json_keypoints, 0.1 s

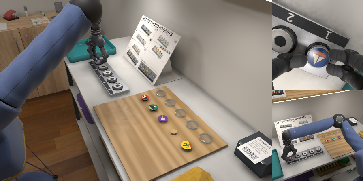R 670 349 36, 0 0 -100, -37 93 0, 35, tips 0 -30 159, 15 28 160, -15 27 160. Base. Camera 338 -868 672, 36 74 -57, 90 -44 0
{"arm": {"points": [670.0, 348.4, 156.0, 680.4, 323.2, 35.9, 660.3, 374.5, 36.0], "thumb": [0.0, -30.2, 159.0], "index": [15.2, 27.9, 160.2], "middle": [-15.2, 27.0, 160.3]}, "base": [0.0, 0.0, 0.000]}

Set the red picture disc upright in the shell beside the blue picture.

{"arm": {"points": [670.0, 348.4, 156.0, 680.9, 322.1, 36.0, 659.8, 375.7, 36.1], "thumb": [0.0, -30.8, 158.9], "index": [15.2, 29.6, 160.2], "middle": [-15.2, 28.7, 160.3]}}
